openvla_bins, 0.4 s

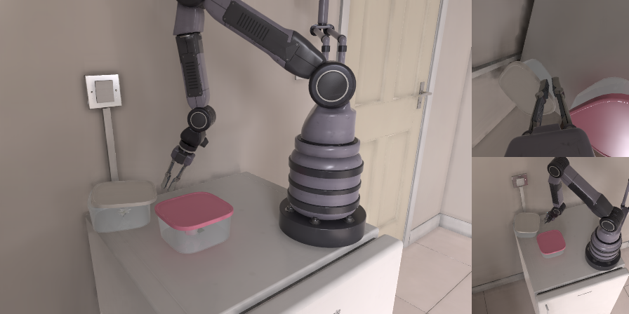R -173 69 897, -46 82 34, 88 48 5, 8. Camera 1268, -1 -95 -30

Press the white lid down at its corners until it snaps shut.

125 127 130 109 175 71 0
